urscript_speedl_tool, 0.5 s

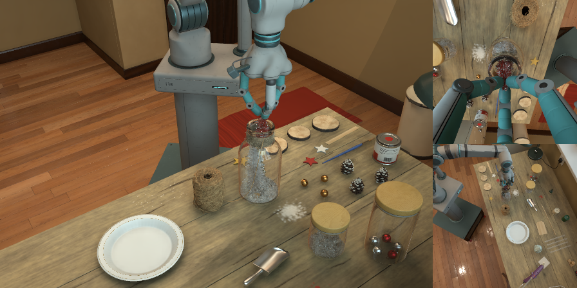R 96 616 976, -2 100 -1, -16 1 99, 6, tips 0 -13 177, 11 7 177, -10 6 177. Camera 889, -2 59 81, 100 4 0

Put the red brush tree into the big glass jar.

speedl(in_tool([-0.004, 0.000, 0.007, 0.00, 0.00, 0.00]), a=5)
rq_move(255)
set_thumb([0.000, 0.000, 0.000])
set_index([0.000, 0.000, 0.000])
set_middle([0.000, 0.000, 0.000])
